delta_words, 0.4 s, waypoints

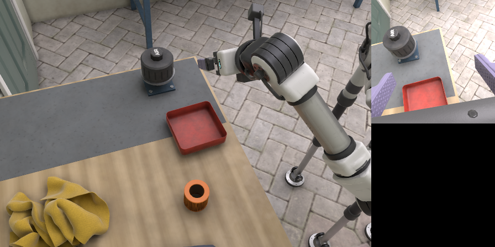R 106 533 578, -23 66 71, 95 1 31, 110. Camera 1575, 2 80 60, 100 -3 0

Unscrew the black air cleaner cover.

R left 10 down 8 away 10 tipnear 3 cw 1
